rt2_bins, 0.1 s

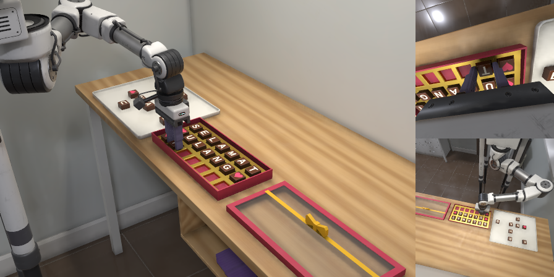R 565 -40 26, 0 -1 -100, -2 100 -1, 35. Base. Camera 62 -1114 706, 43 76 -50, 86 -51 -4

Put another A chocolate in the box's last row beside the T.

0 128 128 132 128 128 128 152 128 128 128
